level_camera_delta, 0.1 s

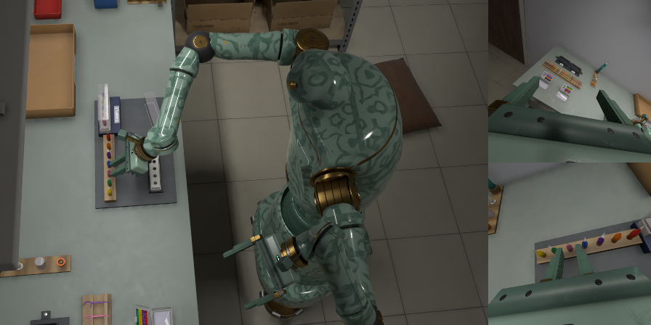R -244 1729 969, -70 71 -8, -12 0 99, 23. L 103 1376 506, -81 53 -25, -40 -20 89, 110. Base. Camera 2573, 7 86 50, 100 -8 0

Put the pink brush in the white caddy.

R490511498 L500500500 B500500500
